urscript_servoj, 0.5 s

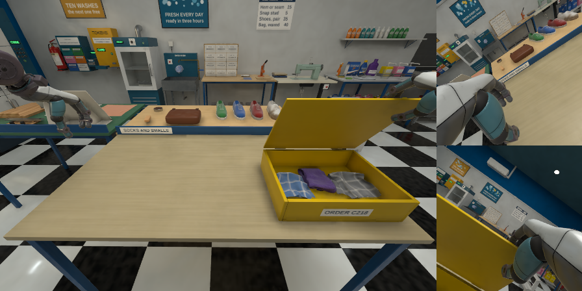R joints 140 92 -94 112 59 -36 35, 746 -552 343, 60 -1 -80, 80 1 60, 32, tips 21 33 153, 34 85 155, 9 84 155. L joints 150 71 -111 91 -93 61 -159, 801 521 253, 0 -1 -100, -100 1 0, 60, tips 21 -18 153, 34 -98 154, 9 -98 154. Torso joints 364. Base. Head 0 32. Camera 247 0 516, 85 0 -52, 0 -100 0
servoj([2.4457, 1.6005, -1.6444, 1.9513, 1.0367, -0.6253, 0.6128]) # right
rq_move(187) # right
set_thumb([0.021, 0.033, 0.153]) # right
set_index([0.034, 0.085, 0.155]) # right
set_middle([0.009, 0.084, 0.155]) # right
servoj([2.6191, 1.2318, -1.9295, 1.5803, -1.6254, 1.0659, -2.7734]) # left
rq_move(127) # left
set_thumb([0.021, -0.018, 0.153]) # left
set_index([0.034, -0.098, 0.154]) # left
set_middle([0.009, -0.098, 0.154]) # left
set_torso([0.364])
set_base([0.000, 0.000, 0.0000])
set_head([-0.0015, 0.5500])

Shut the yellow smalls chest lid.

servoj([2.4894, 1.8168, -1.8484, 2.1387, 0.7089, -0.4412, 0.8310]) # right
rq_move(190) # right
set_index([0.034, 0.083, 0.155]) # right
servoj([2.6068, 1.2321, -1.9246, 1.5806, -1.6301, 1.0631, -2.7720]) # left
rq_move(126) # left
set_index([0.034, -0.099, 0.154]) # left
set_torso([0.368])
set_base([0.000, 0.000, 0.0001])
set_head([-0.0025, 0.5499])
